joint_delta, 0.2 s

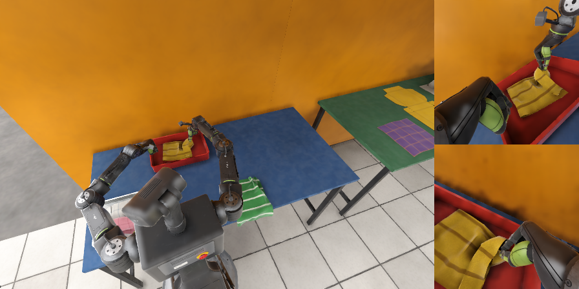R joints 87 24 -94 36 95 -57 26, 703 -239 865, -16 27 -95, 97 -15 -20, 0, tips 15 38 125, 17 51 125, 6 45 63, -10 43 56, -22 42 51. L joints 80 24 -77 77 65 -48 40, 635 -3 931, 5 -35 -94, -92 34 -18, 0, tips 21 -44 80, 17 -48 124, 6 -43 75, -10 -41 66, -22 -39 60. Torso joints 353. Base. Camera -284 -29 1909, 62 -26 -74, -40 -92 -2

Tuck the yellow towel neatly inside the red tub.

R491465508431507496462501t502524490i505477489m500500500r500500500l501500500 Lt500500500i500500500m500500501r500500500l500500500 B500500500
